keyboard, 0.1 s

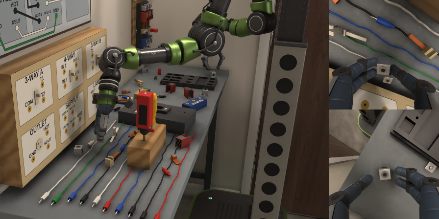R 271 590 2055, 4 98 -17, -91 -3 -40, 41, tips 0 -30 145, 12 28 146, -12 28 146. L -184 576 1195, -18 98 0, 15 3 -99, 20, tips 0 17 145, 12 -19 146, -12 -20 146. Base. Camera 1492, 1 38 93, 100 -4 0

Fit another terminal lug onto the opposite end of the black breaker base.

R> f6 x7 index 0 -2 0 middle 0 -2 0 L> d7 r6 w24 e4 x15
